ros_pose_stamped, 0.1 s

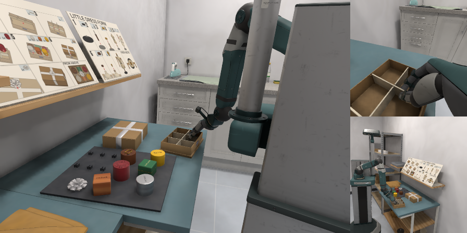R 336 465 37, -21 55 -81, 96 25 -8, 0, tips 17 40 124, 22 52 122, 6 51 120. Base. Camera -577 110 439, 86 42 -30, 46 -89 6
pose: {position: {x: 0.3360, y: 0.4649, z: 0.0372}, orientation: {x: -0.591, y: -0.744, z: -0.157, w: 0.269}}
gripper: {position: 0.0000}
thumb: {thumb_x: 0.0166, thumb_y: 0.0395, thumb_z: 0.1244}
index: {index_x: 0.0225, index_y: 0.0518, index_z: 0.1220}
middle: {middle_x: 0.0059, middle_y: 0.0512, middle_z: 0.1198}
base: {forward: 0.0000, left: 0.0000, turn_left: 0.000}

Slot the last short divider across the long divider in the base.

pose: {position: {x: 0.3358, y: 0.4642, z: 0.0357}, orientation: {x: -0.590, y: -0.745, z: -0.156, w: 0.270}}
thumb: {thumb_x: 0.0156, thumb_y: 0.0325, thumb_z: 0.1234}
index: {index_x: 0.0225, index_y: 0.0568, index_z: 0.1220}
middle: {middle_x: 0.0069, middle_y: 0.0602, middle_z: 0.1238}
